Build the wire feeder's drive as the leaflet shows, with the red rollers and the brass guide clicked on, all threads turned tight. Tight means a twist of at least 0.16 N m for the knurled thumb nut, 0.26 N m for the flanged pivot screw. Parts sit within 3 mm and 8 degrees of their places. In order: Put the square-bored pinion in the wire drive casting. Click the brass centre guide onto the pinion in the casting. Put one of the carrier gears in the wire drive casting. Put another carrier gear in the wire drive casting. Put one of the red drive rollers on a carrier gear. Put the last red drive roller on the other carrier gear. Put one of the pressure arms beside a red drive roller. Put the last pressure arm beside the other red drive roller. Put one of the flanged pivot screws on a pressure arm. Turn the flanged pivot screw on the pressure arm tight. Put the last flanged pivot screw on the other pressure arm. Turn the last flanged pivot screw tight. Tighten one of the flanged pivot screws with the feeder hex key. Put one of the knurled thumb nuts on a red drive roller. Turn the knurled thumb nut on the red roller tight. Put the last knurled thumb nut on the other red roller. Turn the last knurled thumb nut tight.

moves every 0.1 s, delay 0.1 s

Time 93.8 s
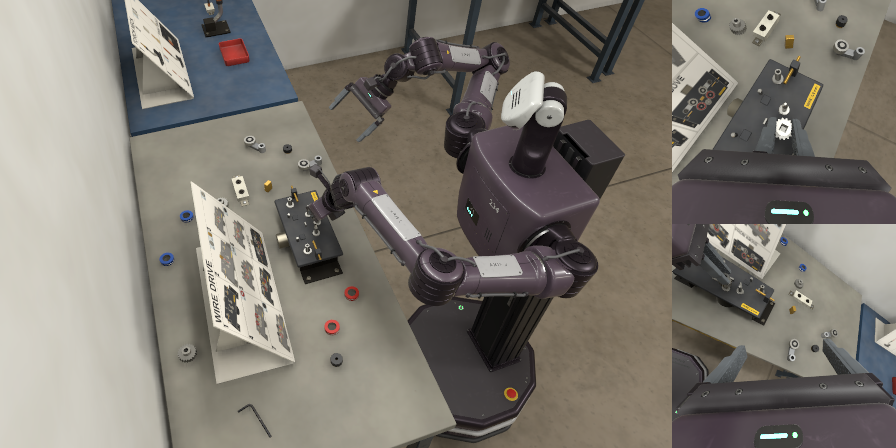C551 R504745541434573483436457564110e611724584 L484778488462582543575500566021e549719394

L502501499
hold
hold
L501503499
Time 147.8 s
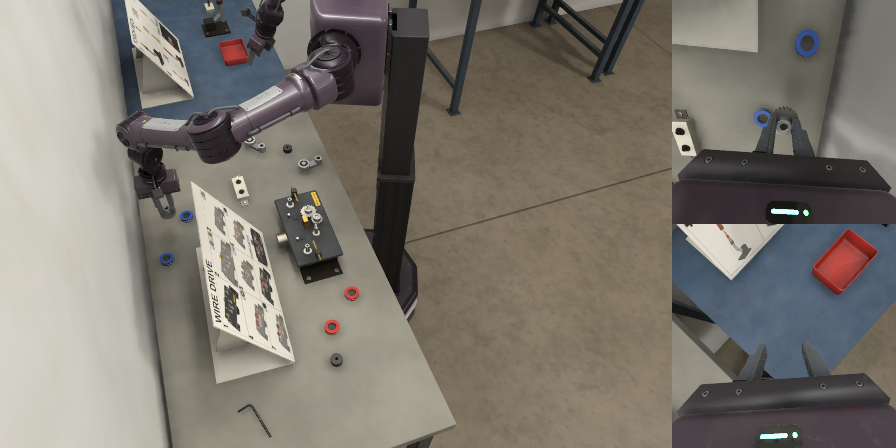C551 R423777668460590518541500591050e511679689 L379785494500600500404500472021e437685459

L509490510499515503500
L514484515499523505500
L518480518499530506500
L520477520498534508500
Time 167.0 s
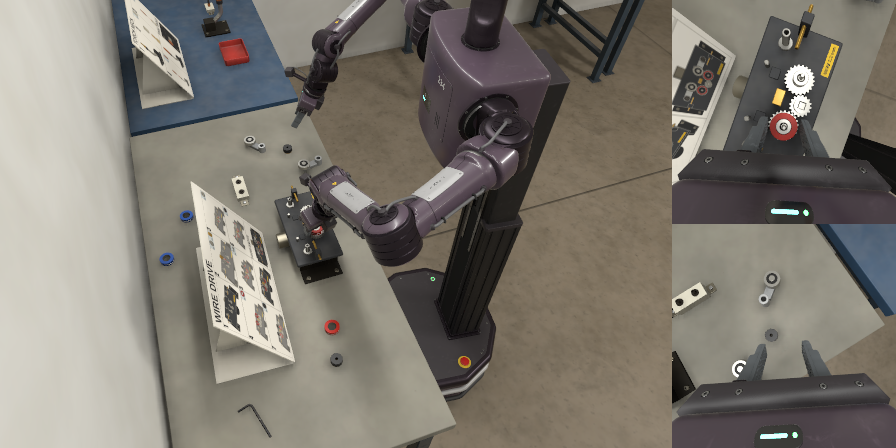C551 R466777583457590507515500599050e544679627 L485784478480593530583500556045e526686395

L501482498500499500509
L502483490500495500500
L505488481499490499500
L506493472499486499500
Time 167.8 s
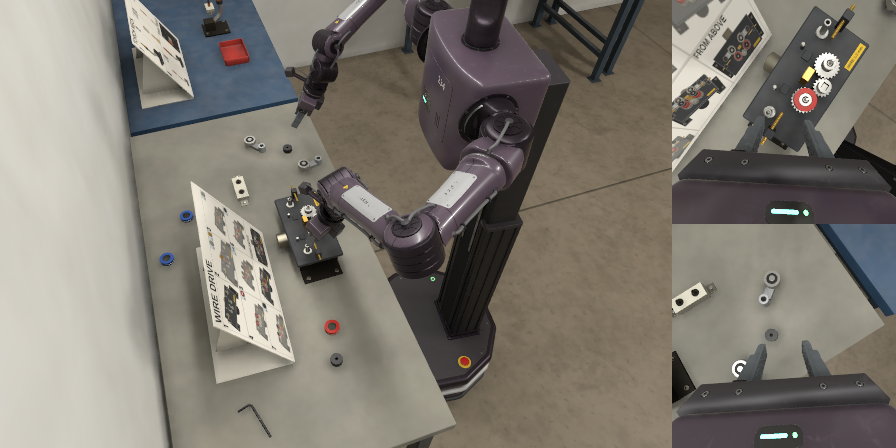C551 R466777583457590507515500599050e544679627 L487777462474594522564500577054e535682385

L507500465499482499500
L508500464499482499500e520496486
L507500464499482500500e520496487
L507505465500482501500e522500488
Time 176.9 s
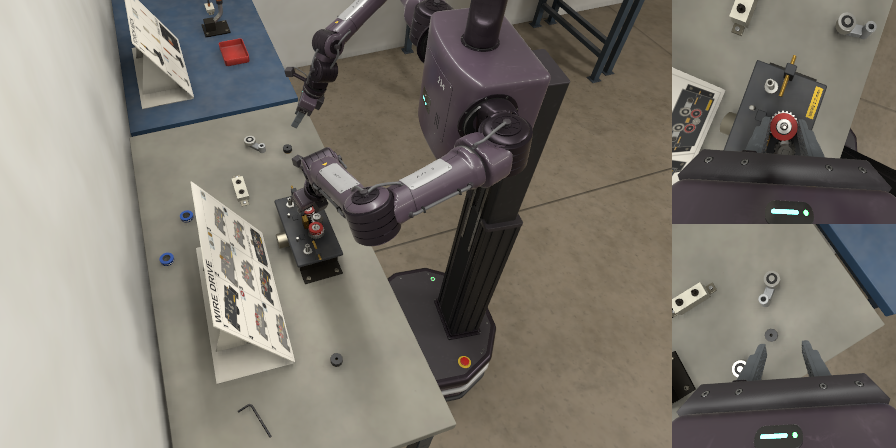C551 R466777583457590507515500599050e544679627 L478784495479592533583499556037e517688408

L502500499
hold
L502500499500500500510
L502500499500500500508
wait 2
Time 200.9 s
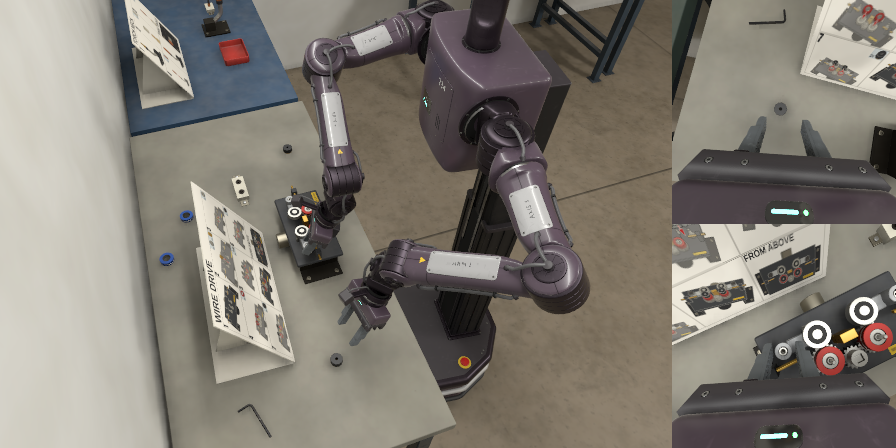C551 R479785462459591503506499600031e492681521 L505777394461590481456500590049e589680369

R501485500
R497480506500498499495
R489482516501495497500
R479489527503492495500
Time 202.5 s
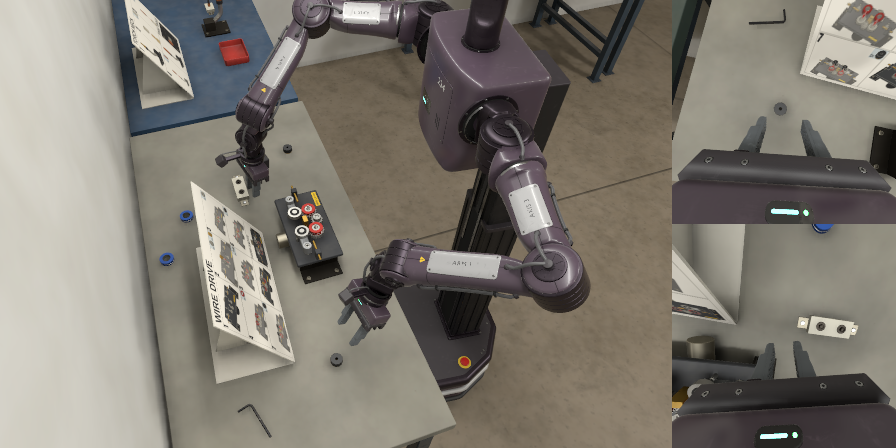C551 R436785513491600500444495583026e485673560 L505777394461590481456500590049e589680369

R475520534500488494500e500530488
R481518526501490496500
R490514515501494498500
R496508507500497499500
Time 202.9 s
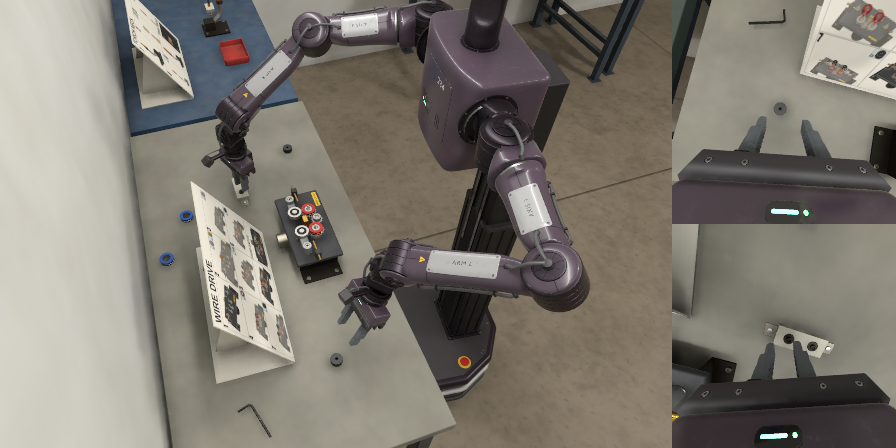C551 R426793526500600500431500573026e485685557 L505777394461590481456500590049e590680369

R500503503
R501500502
hold
hold
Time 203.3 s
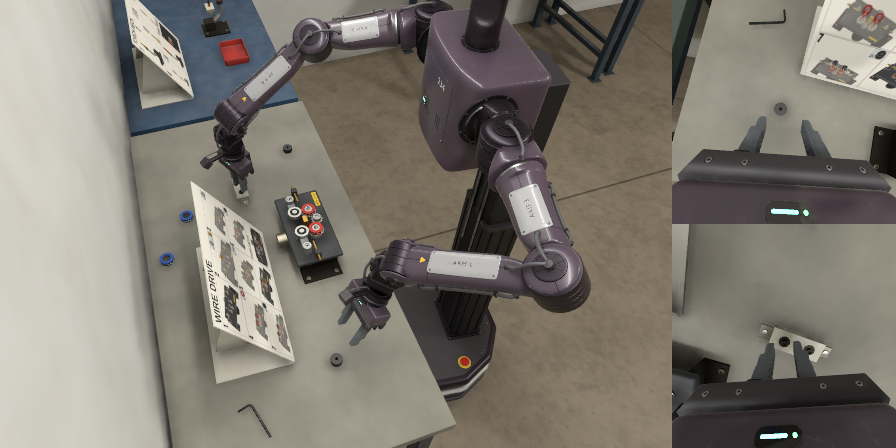C551 R426795527500600500430500571026e485687555 L506777394461590481456500590049e590679369

hold
hold
R503499501
hold
R502499501
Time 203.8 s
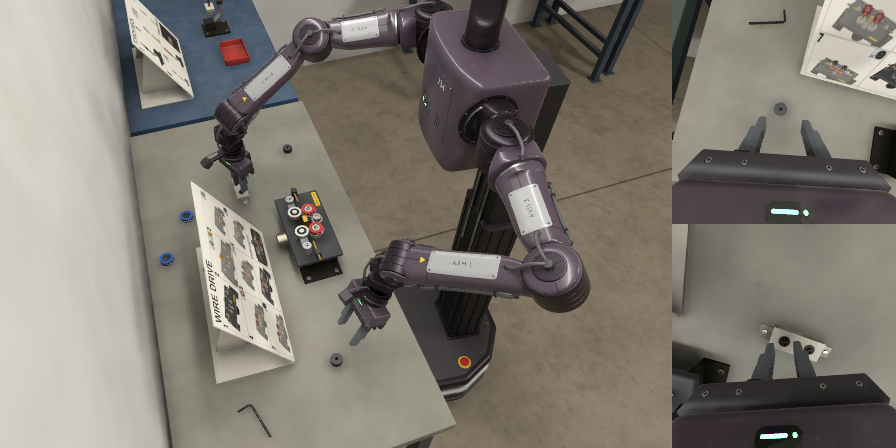C551 R426795527500600500430500572026e485687555 L505777394461590481456500590049e590679369

hold
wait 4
R501504502
R501509502
R501510501
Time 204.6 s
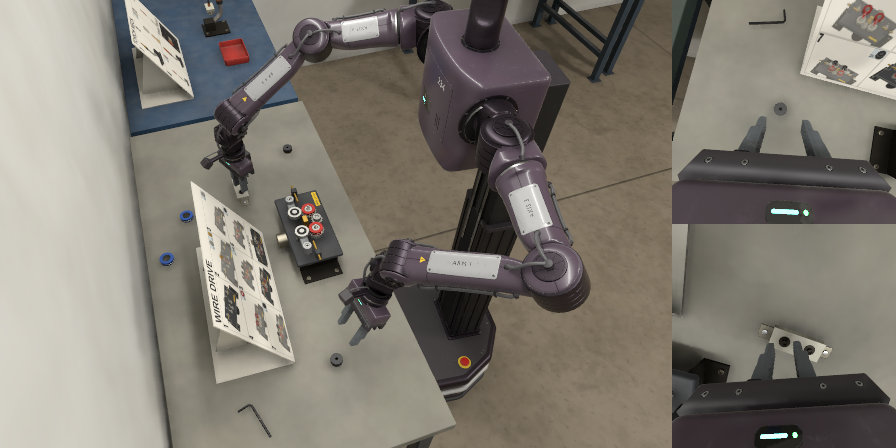C551 R426796527500600500430500571026e485688555 L505777394461590481456500590049e590679369

R501508501
R501504501
R502501502500500501474
hold
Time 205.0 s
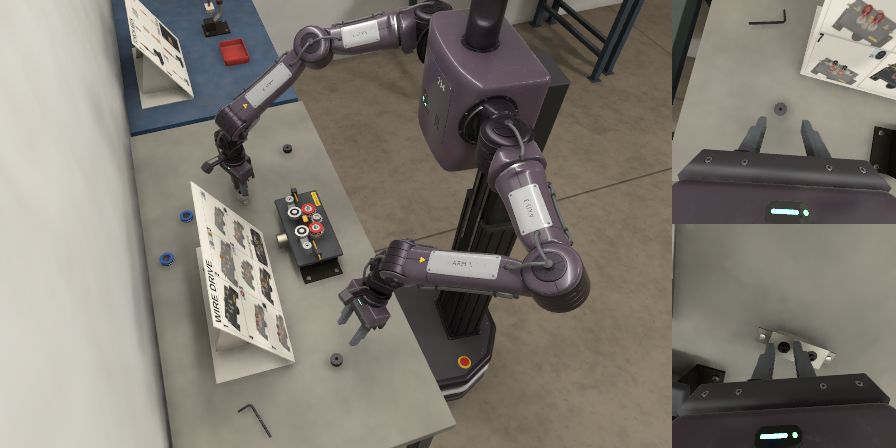C551 R425800527500600500430500571026e486691552 L505777394461590481456500590049e590679369

hold
hold
hold
hold
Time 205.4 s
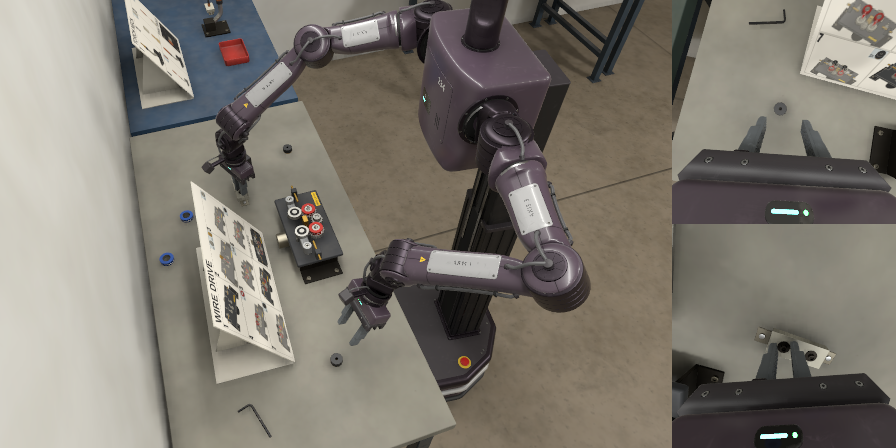C551 R425800527500600500430500571011e486691553 L505777394461590481456500590049e590679369

hold
hold
R502494501
R502489501
R504487500500499500500
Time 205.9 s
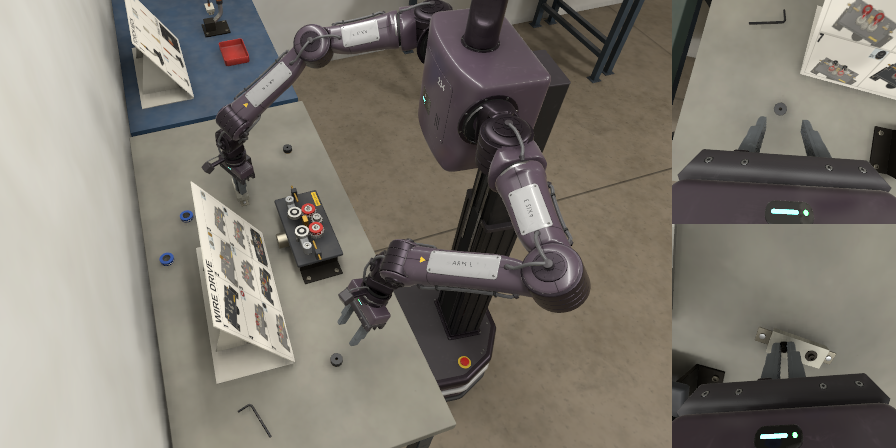C551 R425799527500600500430500571009e486690554 L505777394461590481456500590049e590679369

R507485499500498499500
R515480494500496499500
R522473489500495500500
R528467487500493500500e499479520
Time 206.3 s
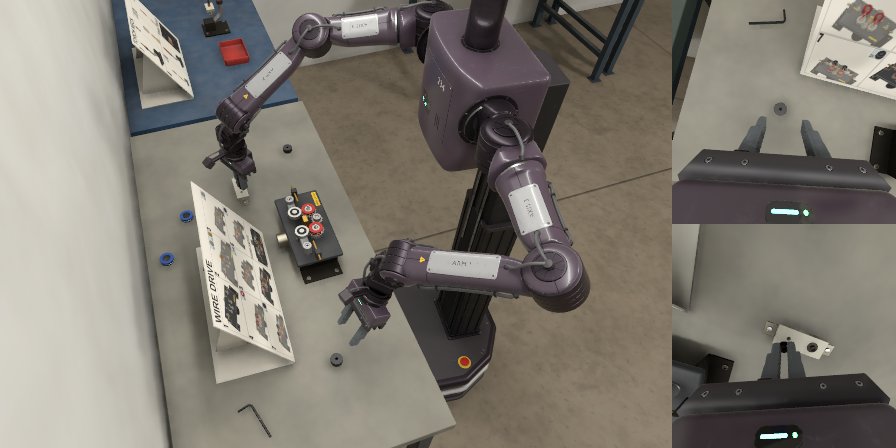C551 R428792525500600500428500569009e485684558 L505777394461590481456500590049e590679369

R532464484500492500500e501478518
R535468482500492499500
R537474480500491499500
R540486478500490499500
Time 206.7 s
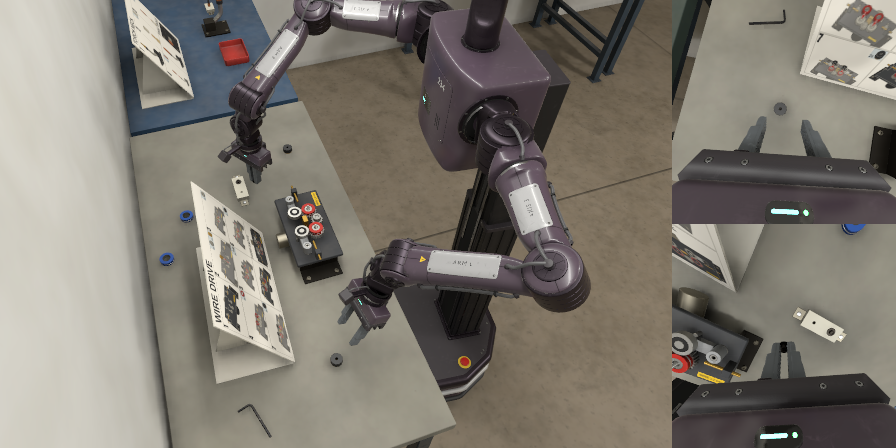C551 R442778518499600500420499560009e486673567 L505777394461590481456500590049e590680369

R543495477500490499500
R541501478499491499500
R535504482499493500500
R522508489500496500500
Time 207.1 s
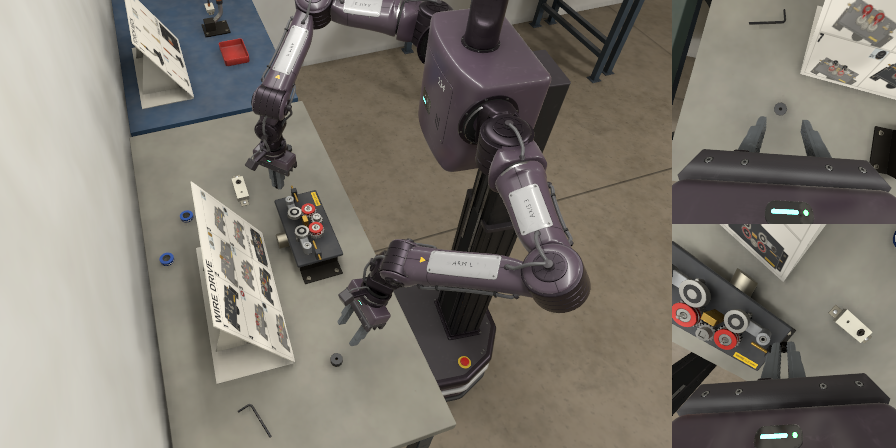C551 R459774507500600500412500548009e486671568 L505777394461590481456500590049e590680369

R510511496500498499500
R503508500
R501502501
hold
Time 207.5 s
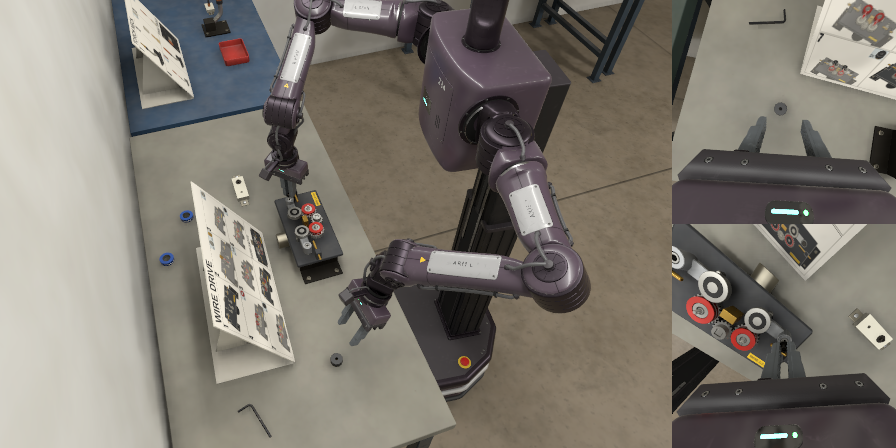C551 R465778504501600500410501544009e486673566 L505777394461590481456500590049e589680369

hold
hold
hold
hold
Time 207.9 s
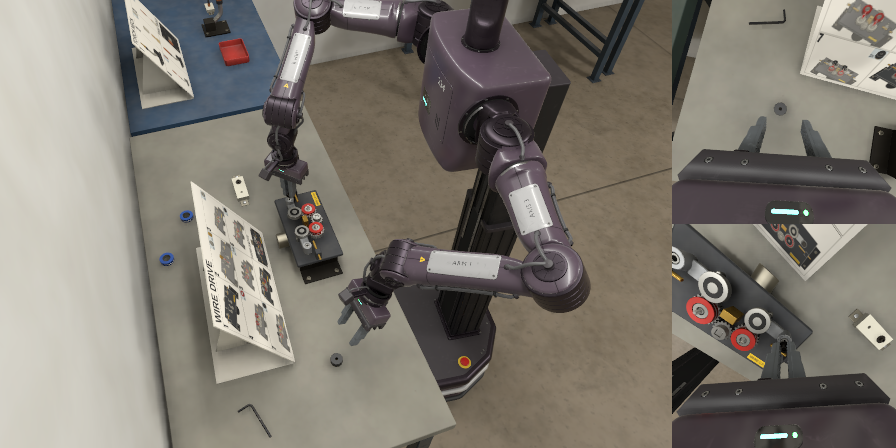C551 R465778504501600500410501544009e486673566 L505777394461590481456500590049e589680369

R500502502499500501500
R500503502
R501503502
R501503501
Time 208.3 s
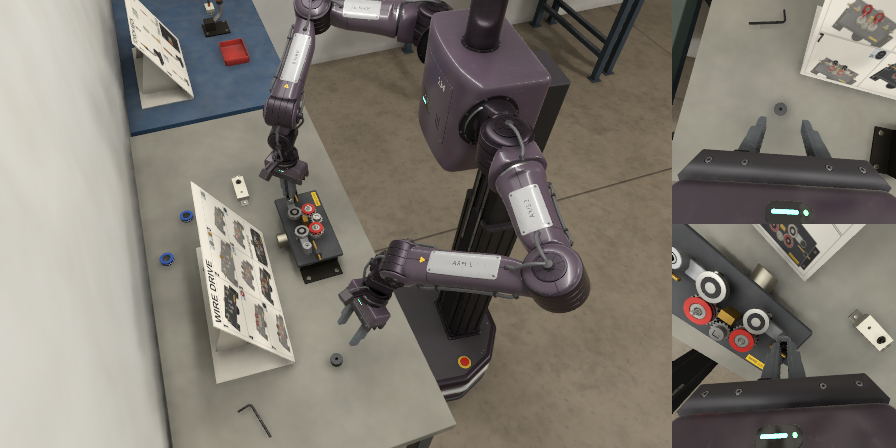C551 R465779504500600499410500544009e486673566 L505777394461590481456500590049e589680369

R501504501
R501503501
R501502501
hold
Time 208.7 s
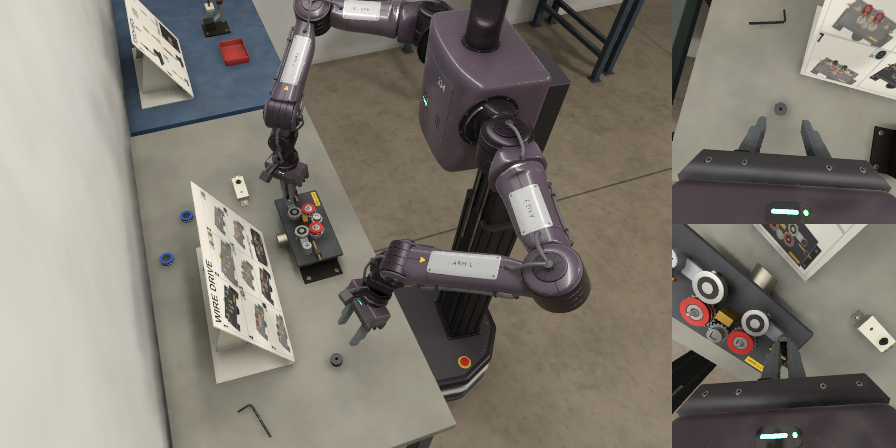C551 R465781504500600499410500544009e486674566 L505777394461590481456500590049e589680369

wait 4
R500499502
hold
hold
R500500502
R500501502
R500502502
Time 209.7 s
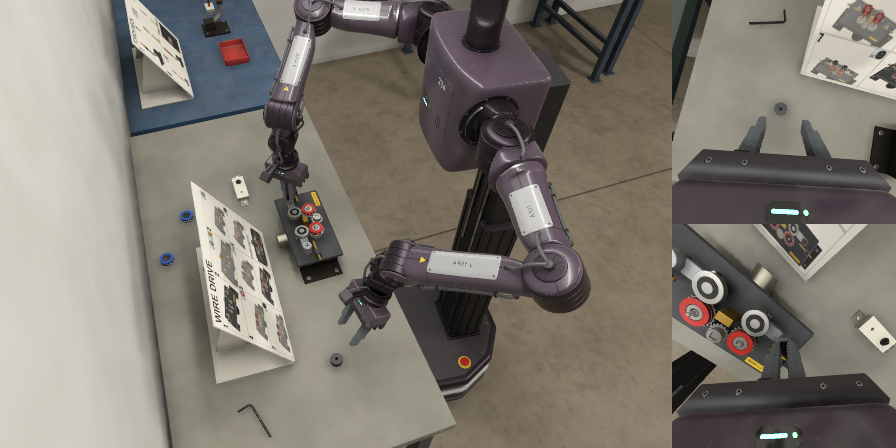C551 R465781504500600499410501544009e486675566 L506777394461590481456500590049e589680369

hold
hold
R500502502500523500500
R500502501500546500500
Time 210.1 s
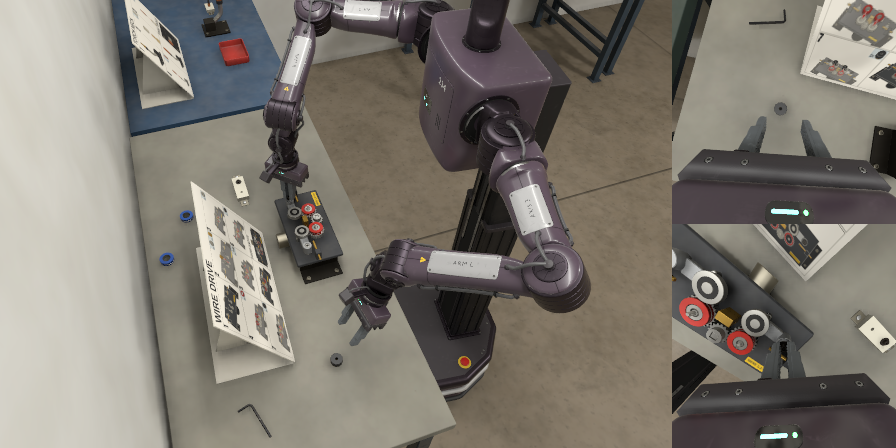C551 R465781504500600499412501548009e486675566 L506777394461590481456500590049e589680369

R500502501500554500500e501513503
R500501501500555500500
R500501501500555500500
R500501501500555500500
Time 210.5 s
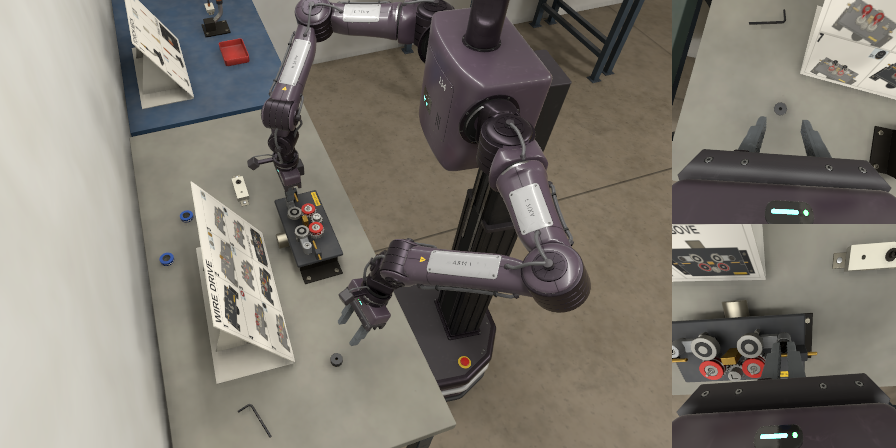C551 R465781504500600499475501597009e486680568 L506777394461590481456500590049e589679369

R500501501500555500500
R500501501500555500500e501511500
R500501501500555500500
R500501501500555500500e501506500
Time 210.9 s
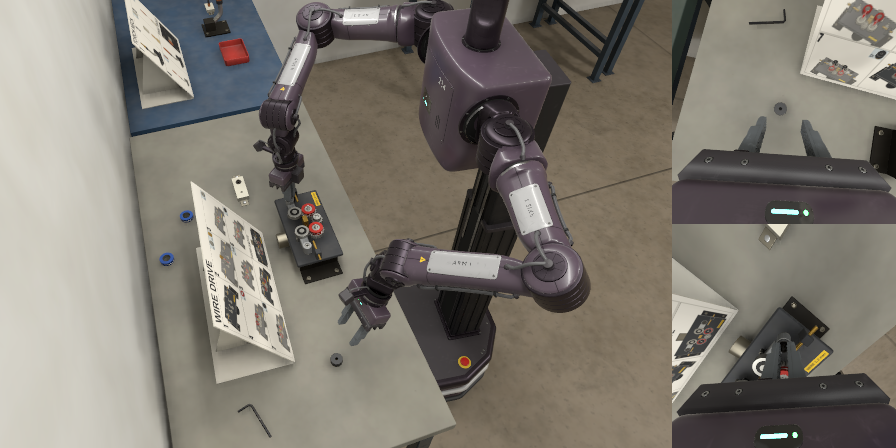C551 R465781503500600499555501583009e487685569 L506777394461590481456500590049e589679369

R500501501500555500500e500501498
R500501501500555500500
R499501502500555500500e500501499
R499501502499554500500e499498498
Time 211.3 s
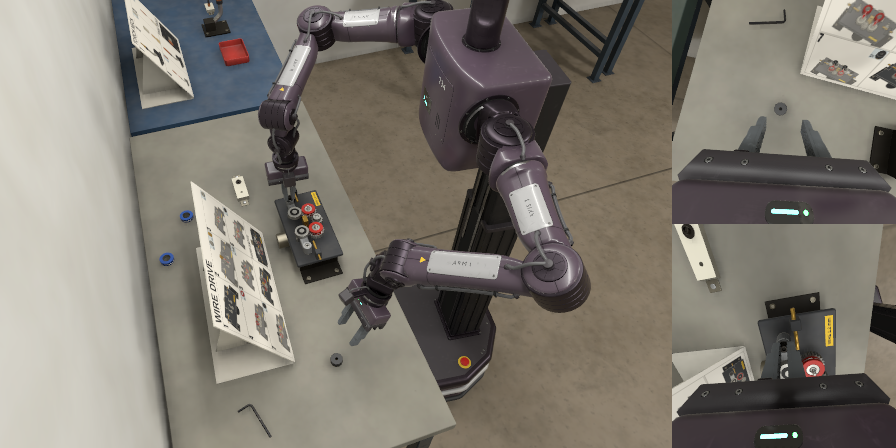C551 R465781503500600499599500515009e487688570 L506777394461590481456500590049e589679369

R499501502500554500500e499498497
R499500502500555500500
R499500502500555500500e500501499
R499500502500555500500e499498497
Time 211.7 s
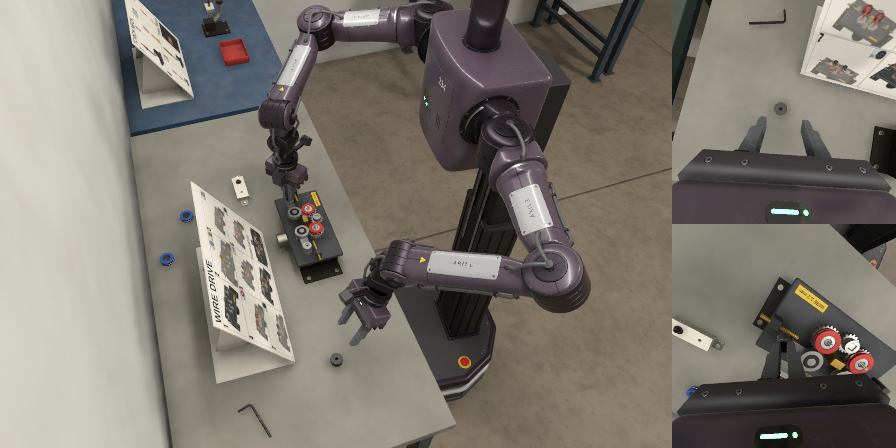C551 R465781503500600499578500437009e487688570 L506777394461590481456500590049e589679369

R500500502500555500500
R500500502500552500513
R500500502500532500500
R500500502500511500500
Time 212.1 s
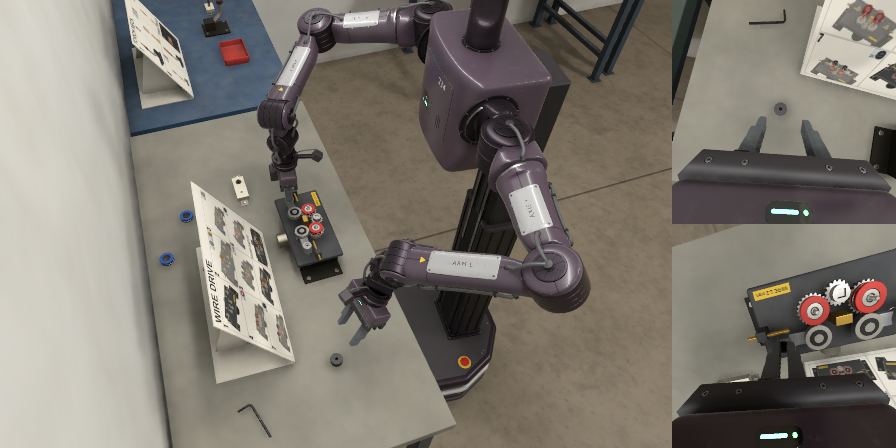C551 R465781503500600499512499401009e488690570 L505777394461590481456500590049e589679369

hold
hold
hold
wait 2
R501499501499476501500
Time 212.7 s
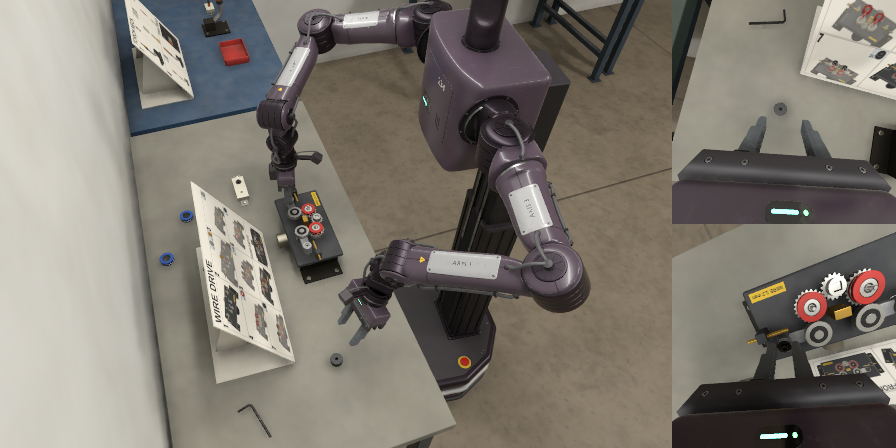C551 R465781504500600500508500400022e488690570 L505777394461590481456500590049e589679369

R500500501499451501500e497489496
R500500501500443500500
R501499501500442500500
R501499501500443501500e497488493
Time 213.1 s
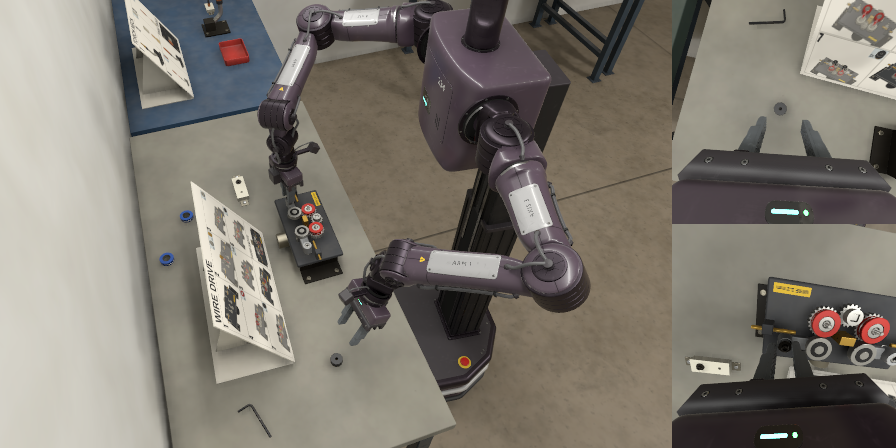C551 R465781504500600499562499422022e487687570 L505777394461590481456500590049e589680369

R501499501500443501500
R501499502500442501500
R501499501500442500500e499486494
R501499501500443500500
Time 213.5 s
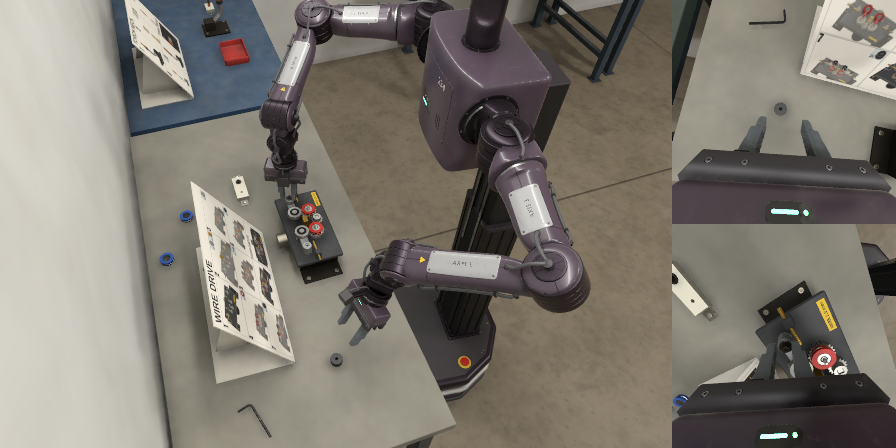C551 R465781504500600499600500499022e486681568 L505777394461590481456500590049e589679369

R501499501500443501500
R501500501500442501500e498485492
R501500501500443500500
R501499501500443500500
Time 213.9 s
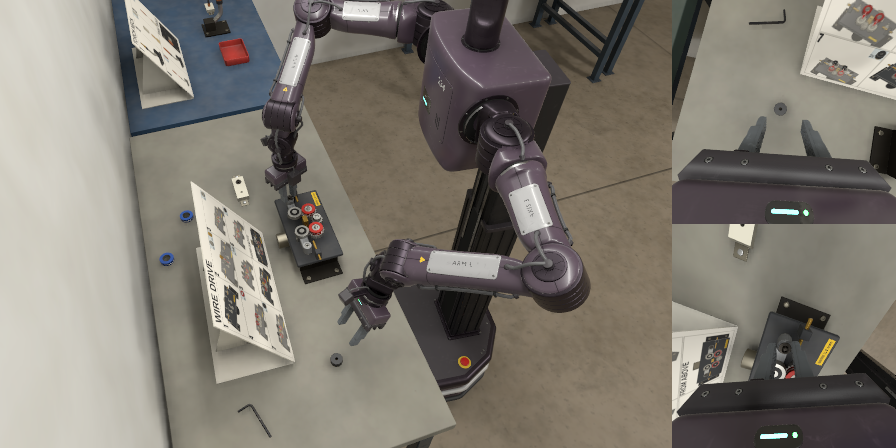C551 R465781503500600499564500577022e485675565 L505777394461590481456500590049e589679369

R501499501499443500500e500485489
R500499501499443501500
R501499501500443501500e500493493
R501499501500443500500e500498496
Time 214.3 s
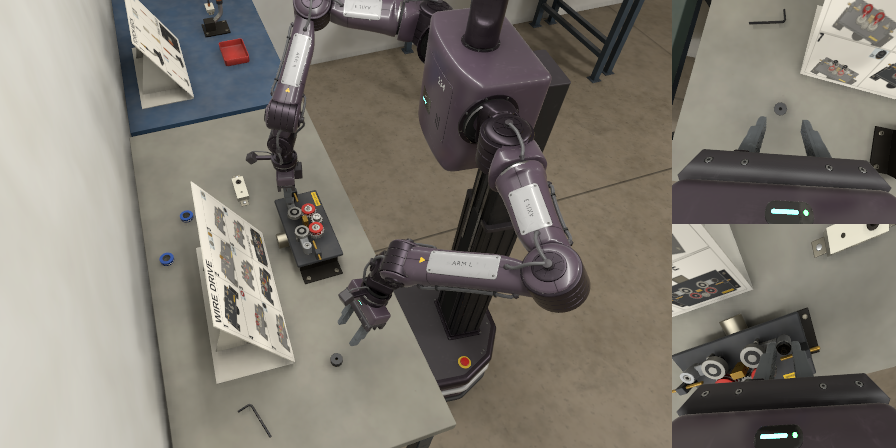C551 R465781503500600499481501598022e485668561 L505777394461590481456500590049e589679369

R500500502500442500500e500499497
R500499502500442501500e500500499
R501499501499443501500e500501500
R501500501500443500500e500500498
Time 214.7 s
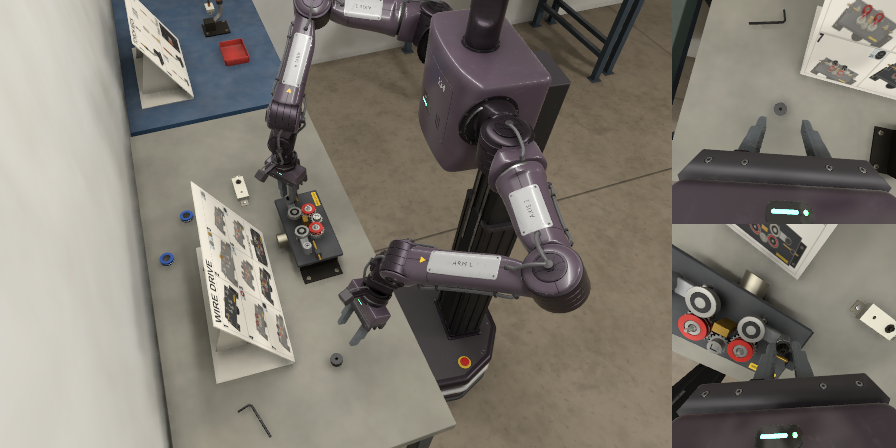C551 R465781503500600500412500547022e486667561 L505777394461590481456500590049e589680369

R501500501500443500500e499503498
R501499501500442500500e499505500
R501500501500442500500
R501500502500443500500
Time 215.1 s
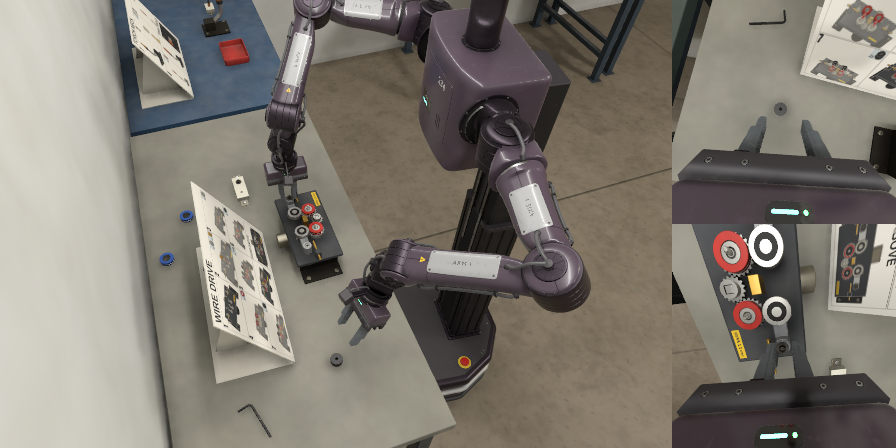C551 R465781503500600499407500462022e485667561 L505777394461590481456500590049e589679369

R501499501500447501478
R501499501499467501500
R501499501500489500500
hold
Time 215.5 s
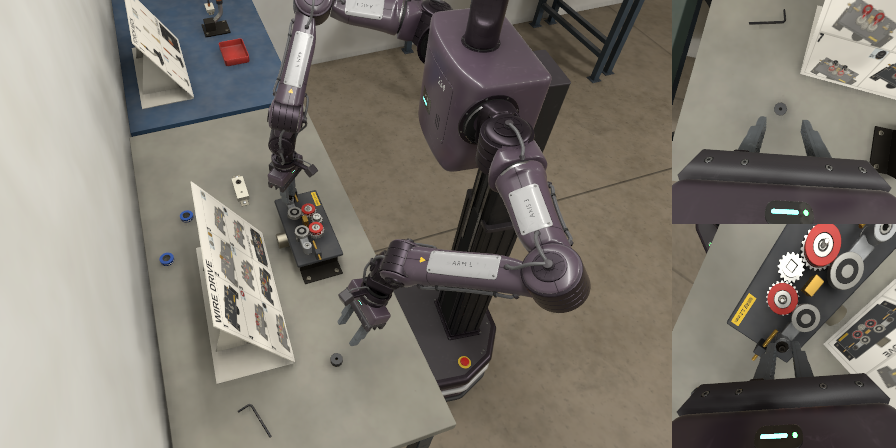C551 R465781503500600499456499410020e486663558 L505777394461590481456500590049e589679369

hold
hold
hold
hold
R500499500499500500500
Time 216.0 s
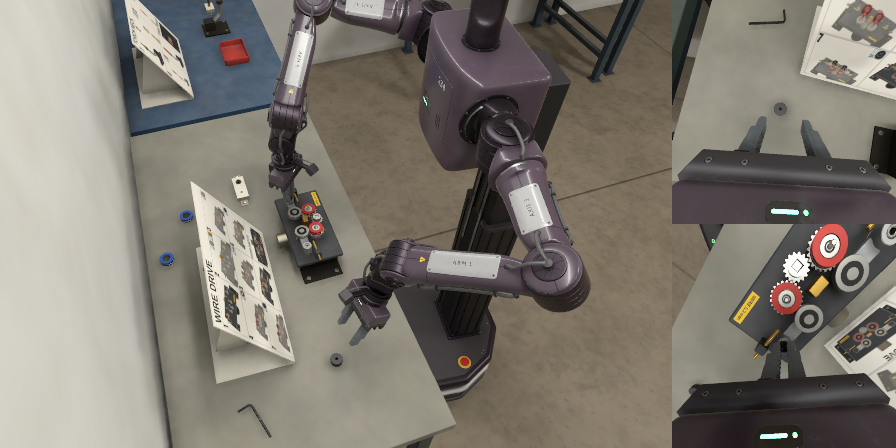C551 R465781504500600500457500410009e486663557 L505777394461590481456500590049e589679369

hold
hold
R500499500500525500500
R500499500500549500500
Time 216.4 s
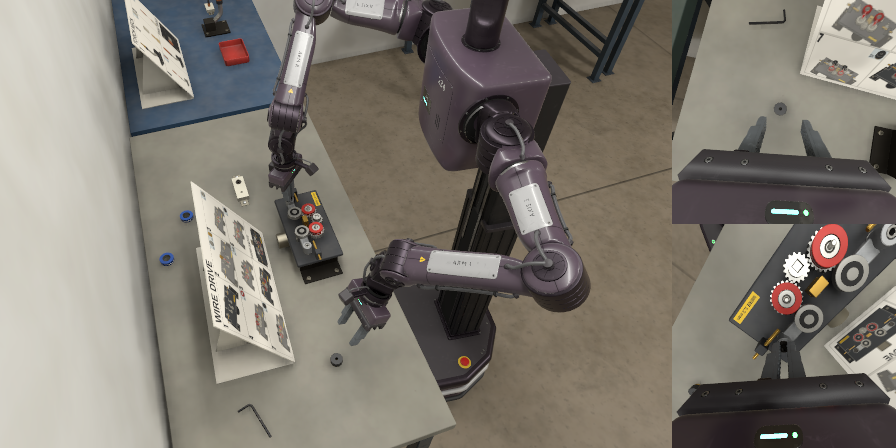C551 R465781504500600500453500412009e486663557 L505777394461590481456500590049e589679369

R500500500499557500500
R499500499499558501500
R499500499499559501500
R499500499499559500500
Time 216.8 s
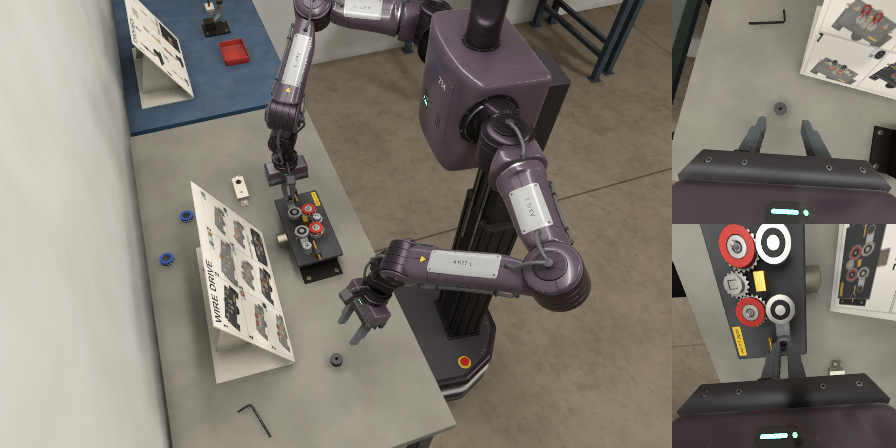C551 R465781504500600500402500479009e485669562 L506777394461590481456500590049e589679369

R499500499499559500500
R498500499500559501500
R498500499500558501500
R497500499499558501500e501512504
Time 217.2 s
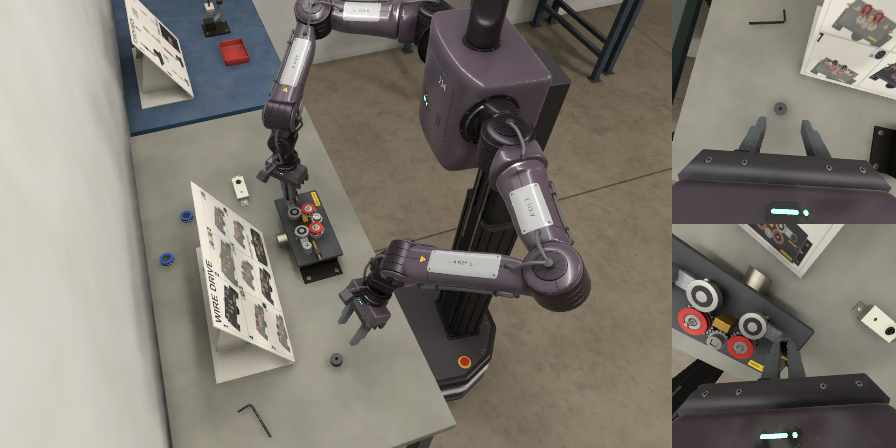C551 R465781504501600500422500562009e486677566 L506777394461590481456500590049e589679369

R497500499499559501500
R497500500500559501500
R497500500500559501500
R497500500499559501500
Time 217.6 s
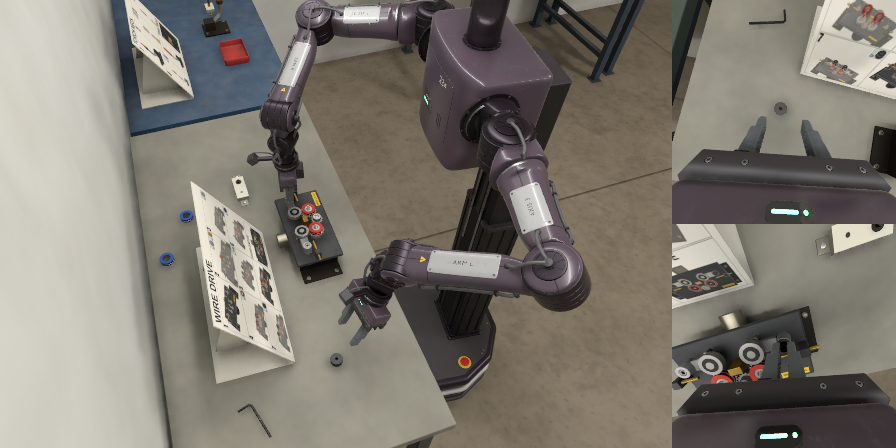C551 R466781503501600500499500600009e486683568 L506777394461590481456500590049e589679369

R497500501499559501500
R497500501500559501500e500504499
R497500501500558500500e499499498
R497500501500558500500e499500497
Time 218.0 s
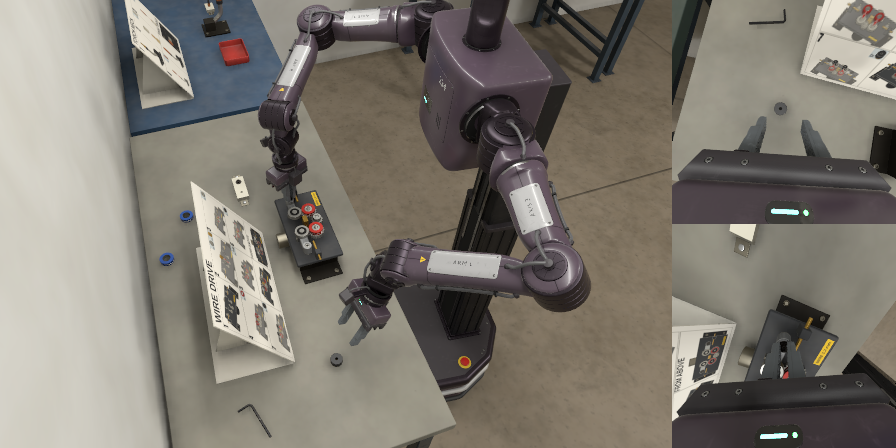C551 R465781503501600499577500564009e487687569 L506777394461590481456500590049e589679369

R497500502500559501500e500501499
R498500502500559501500e500499500
R498500502500559500500e499500497
R498500502500559500500e499500497
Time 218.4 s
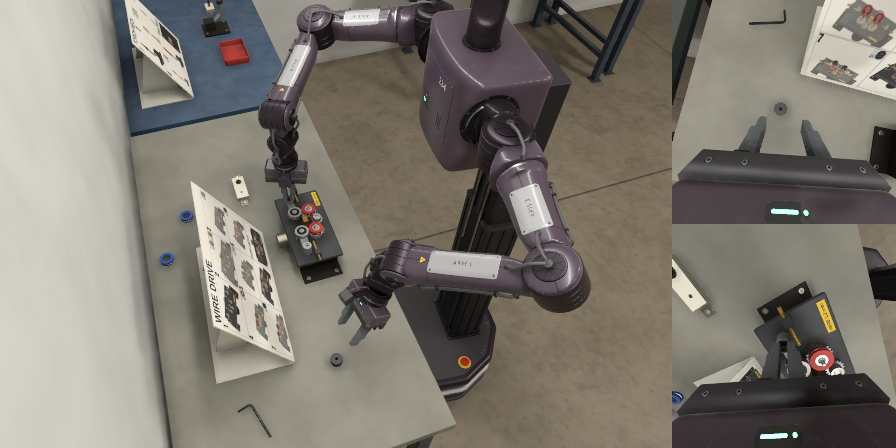C551 R465781503500600499598499481009e487687569 L506777394461590481456500590049e589679369

R499500502500559500500e500502499
R499500502500558500500e500504498
R499500502500558500500e500501499
R499500501500555500513
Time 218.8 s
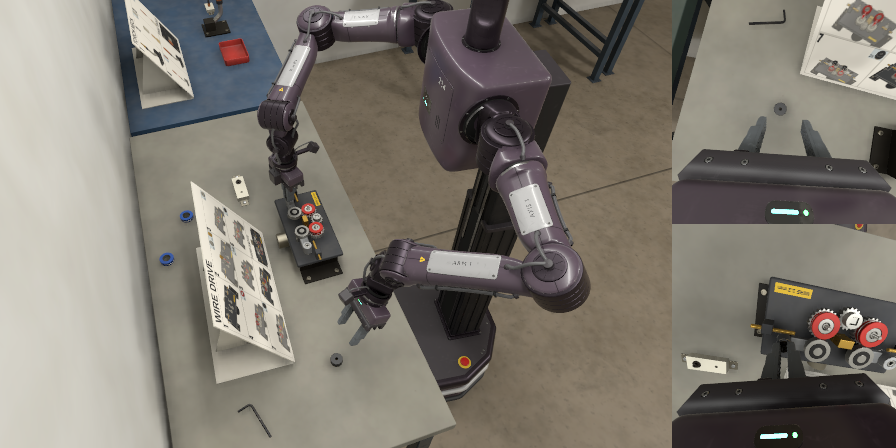C551 R465781503501600499548499412009e487688570 L505777394461590481456500590049e589679369

R500500501500535500500
hold
hold
hold
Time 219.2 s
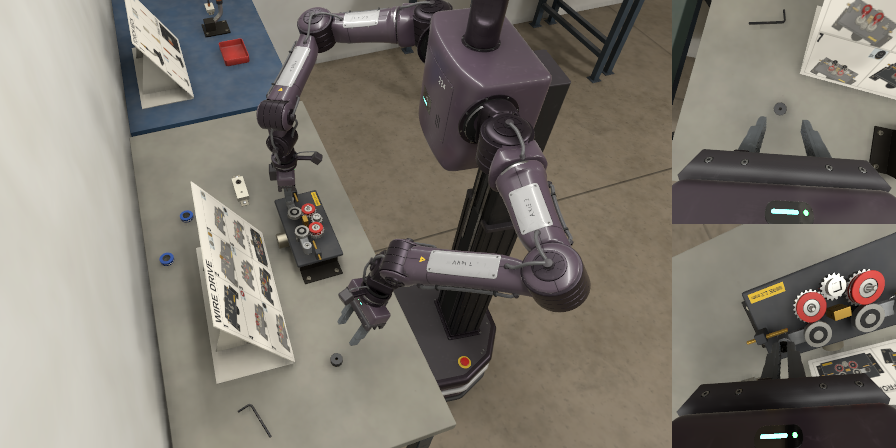C551 R465781503500600499508499400016e487689570 L505777394461590481456500590049e589679369

hold
hold
R501499502
hold
hold
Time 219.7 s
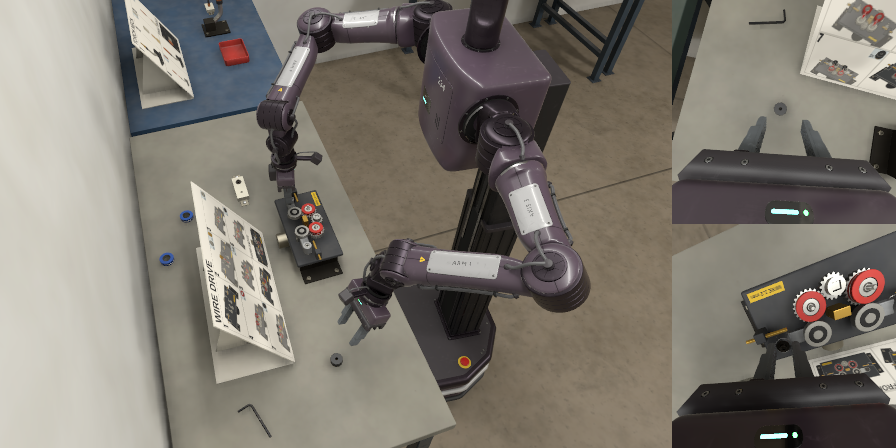C551 R465781503500600499508499400022e487689570 L505777394461590481456500590049e589679369

hold
R501499501500476501500e498492497
R501499502500451501500
R501499501500443500500
R501500501500443500500e497488492
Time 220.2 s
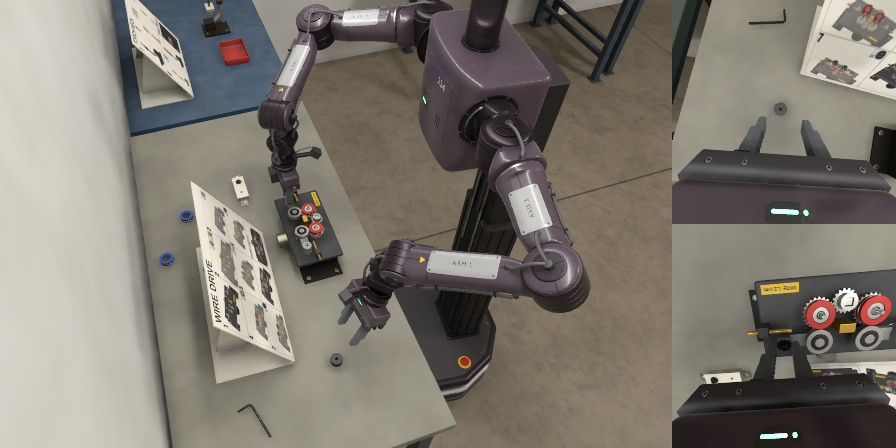C551 R464781503500600499544499410022e487686569 L505777394461590481456500590049e589680369

R501500501500443501500
R501499501500442501500
R501499502500442500500e498486493
R500499502500443500500
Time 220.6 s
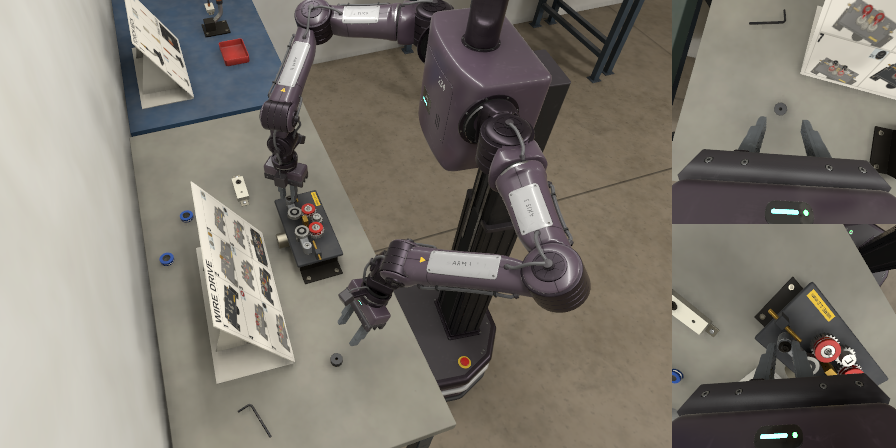C551 R465782503500600499597500477022e486681568 L505777394461590481456500590049e589679369

R500499501500443501500
R500499500499443501500e499485491
R500499501499442500500
R500499501500442501500
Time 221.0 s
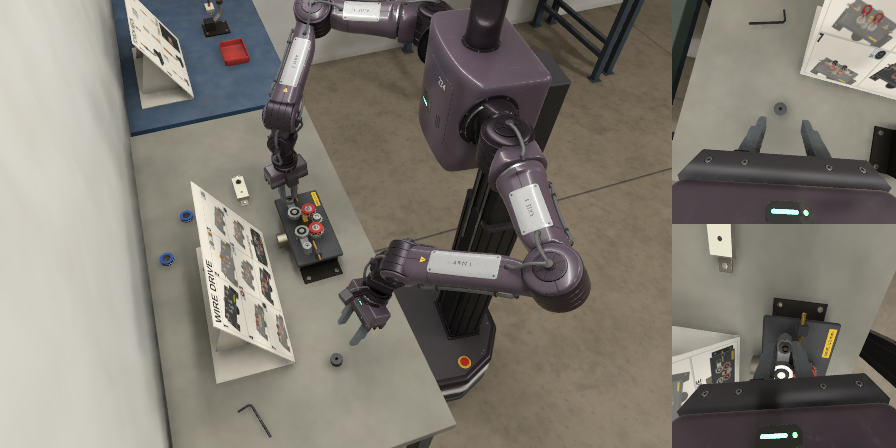C551 R465782503500600499580500560023e485674565 L505777394461590481456500590049e589679369

R501500501500443501500e500485488
R502500502500443500500
R501500502500443501500e500494494
R501500502500443501500e500501499
